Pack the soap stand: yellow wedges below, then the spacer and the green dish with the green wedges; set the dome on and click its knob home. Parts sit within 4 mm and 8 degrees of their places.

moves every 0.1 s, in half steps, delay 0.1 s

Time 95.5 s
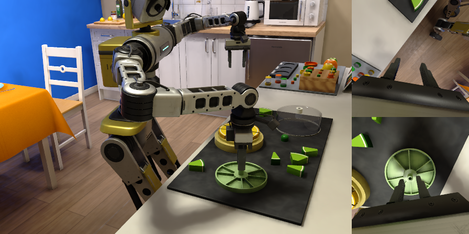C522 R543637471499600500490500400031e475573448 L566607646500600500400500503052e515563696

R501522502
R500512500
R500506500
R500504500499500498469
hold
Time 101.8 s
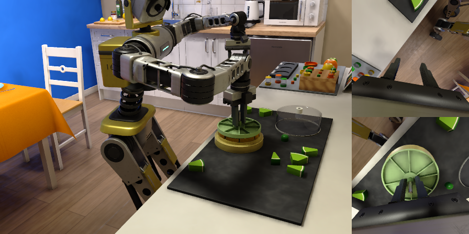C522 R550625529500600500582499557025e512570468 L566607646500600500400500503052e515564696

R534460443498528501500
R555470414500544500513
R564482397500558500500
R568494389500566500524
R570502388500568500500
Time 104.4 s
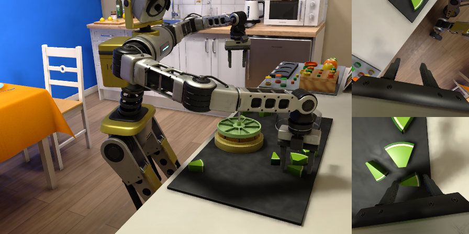C522 R584643475500600500589500455065e513578470 L566607646500600500400500503052e515564696

R500502500500500500460
R500500500500500500460
R500500500500500500460
R500500500500500500490
R500486500500500500490
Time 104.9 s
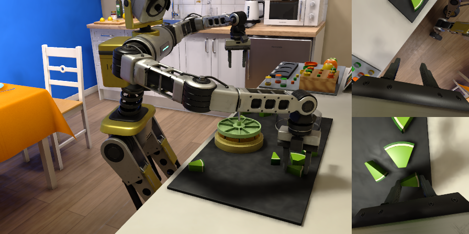C522 R584643475500600500589500455048e513578470 L566607646500600500400500503052e515564696

R498464501500502500490
R493434511500514500500
R483408523500532500500
R466400544500546500500e475452471
R449410568500556500500e472456471
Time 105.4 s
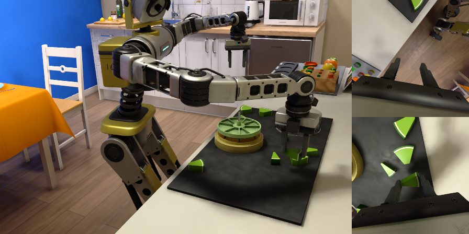C522 R580625480501600500578499437048e509569465 L566607646500600500400500503052e515563696

R434430584501560502500
R427450595501562502500
R424468602501562502500
R421484604501562502500
R426506598501552502500
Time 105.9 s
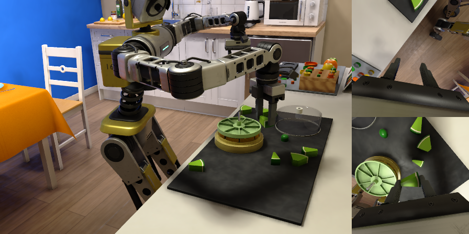C522 R561612505501600500532499405048e504564461 L566607646499600500400499503052e515563696

R439526581501536502500
R460540556501520502500
R482544529501508502500
R495538509
R498522501
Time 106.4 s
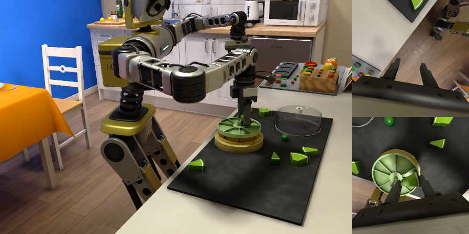C522 R552621518500600500515500401048e506569462 L566607646500600500400500503052e515563696

R500510500
hold
hold
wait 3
R498508501
R498516501
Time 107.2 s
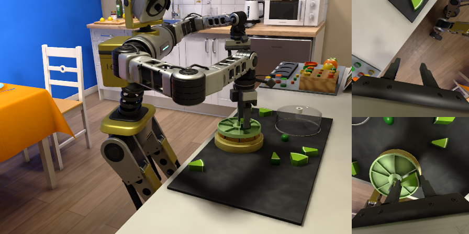C522 R552623518500600500515500401048e506570462 L566607646500600500400500503052e515563696

R498520501
R500518500
R500516500
R500512500
R500510500
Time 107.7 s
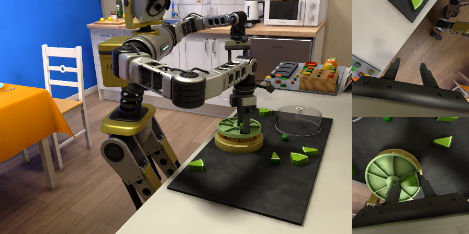C522 R552627518500600500515500401048e506572462 L566607646500600500400500503052e515563696

R500508500
hold
hold
hold
R500500500500500500510
R500500500500500500505
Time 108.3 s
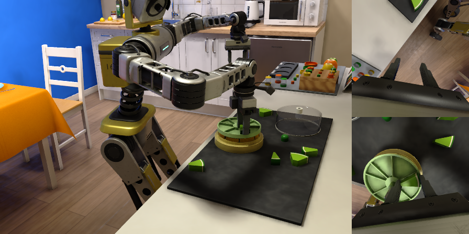C522 R552628518500600500515500401049e506572462 L566607646500600500400500503052e515563696

hold
hold
R500490497
R502472496
R517464479500506500500e496478495
R540468454500514500500e496478495
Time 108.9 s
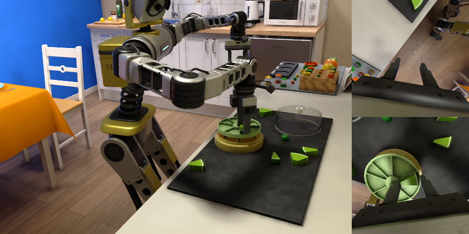C522 R552625517500600500514500401053e505570462 L566607646500600500400500503052e515563696

R560484431500520500512e498486497
R575502417500526500500
R575524417500528500500
R563550431500526500500
R542560452499518498500
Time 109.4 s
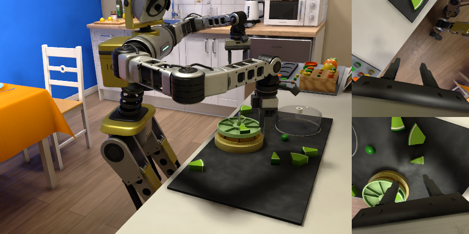C522 R569625498500600500493500400065e507570463 L566607646500600500400500503052e515563696

R520552480499508498500
R505536496
R500520500
R500510500
hold
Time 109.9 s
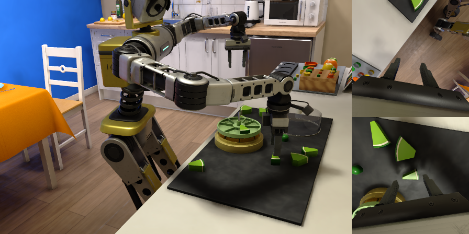C522 R573635494500600500487500401065e508574464 L566607646500600500400500503052e515563696

hold
hold
R500514500
R500526500
R500532500
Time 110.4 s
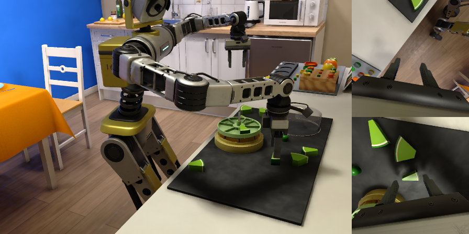C522 R573638494500600500487500401065e508575464 L566607646500600500400500503052e515564696

R501528502
R501520502
R500512500
hold
R500504500500500500460
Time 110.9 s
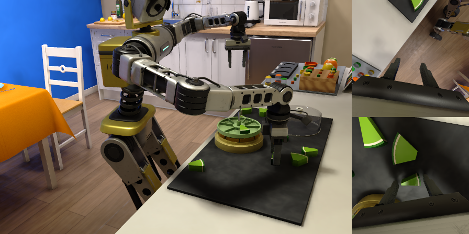C522 R573643494500600500487500401065e508577465 L566607646500600500400500503052e515563696

R500502500500500500460
R500500500500500500460
R500500500500500500490
R500496500500500500490
R500476500500498500490
R498452501500488500500
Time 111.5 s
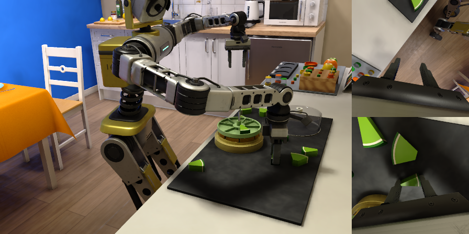C522 R573642494500600500487500401048e508576465 L566607646500600500400500503052e515564696

R498430507500456500500
R496416518500424500500
R492414529500406500500
R487422538500398500500
R484432551500396500500
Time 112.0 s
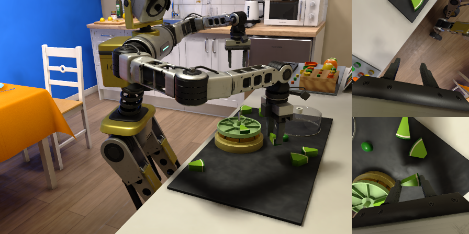C522 R572622498501600500544500410048e508568464 L566607646500600500400500503052e515563696

R481442560498394501500
R478452570500394503500
R476462574501394502500e522480521
R475476578500396500500e520480522
R473486579500396500500e522488526
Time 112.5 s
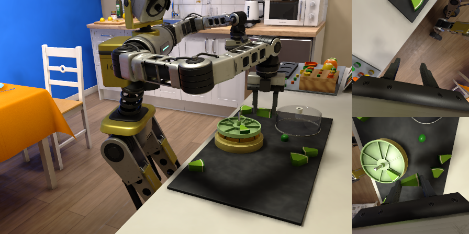C522 R566609516500600500599500487048e513561469 L566607646500600500400500503052e515564696

R473500579501394502500
R474510581501398502500
R474538571500416500500
R477556556500440500500
R488558530500468500500
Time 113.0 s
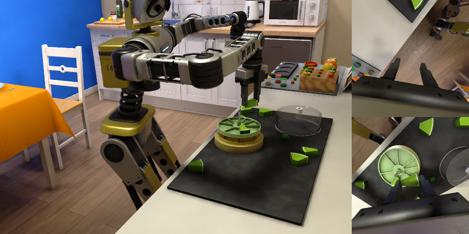C522 R559613536500600500573500568048e520565477 L566607646500600500400500503052e516564696

R496546508
R499530498
R499514498
R499504498500500500500
hold
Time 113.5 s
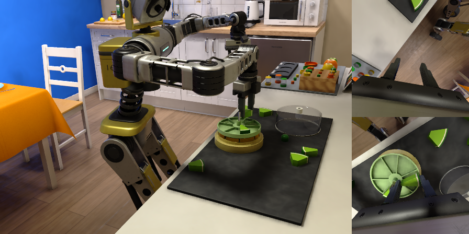C522 R558622538500600500567500574048e520569477 L566607646500600500400500503052e516564696

R500500500
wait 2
R500508500
R503516500
R503520500500498500500
R500518500
